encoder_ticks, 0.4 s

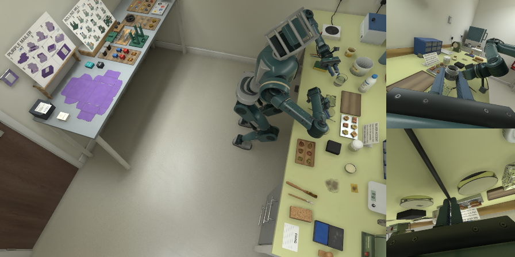R joints 90 36 -105 133 -141 101 118, 431 -154 832, 68 -25 -69, 34 94 0, 5. L joints 86 75 -98 135 -137 -6 -143, 401 85 975, 43 -90 -6, -90 -43 0, 24. Torso joints 268. Base. Camera -57 -1132 2184, -22 42 -88, 94 32 -8
3071,2458,849,3563,441,3203,3390,5,3023,2897,929,3582,490,1981,419,24,268,0,0,2048

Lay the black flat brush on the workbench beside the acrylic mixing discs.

3051,2457,834,3555,414,3193,3397,0,3023,2897,929,3582,490,1981,419,0,268,0,0,2048
